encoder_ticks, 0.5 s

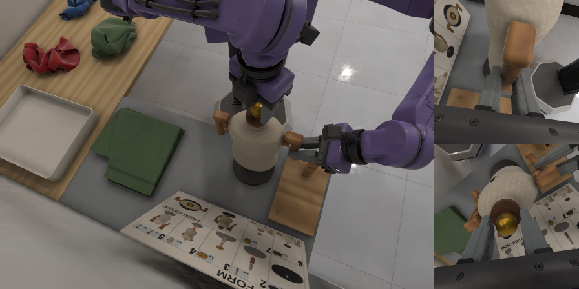R joints 126 10 80 66 79 127 -125, 511 -15 1141, 0 0 -100, 69 72 0, 39. L joints 105 38 74 78 124 87 -105, 546 80 999, -22 -70 -68, -95 31 -1, 20. Torso joints 684. Base. Camera 757 -38 1559, -38 -12 -92, -3 99 -12
3485,2166,2953,2799,2947,3489,623,39,3245,2486,2891,2932,3454,3041,850,20,684,0,0,2048

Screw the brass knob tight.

3479,2165,2963,2796,2931,3500,685,0,3245,2486,2891,2932,3454,3041,850,0,683,0,0,2048
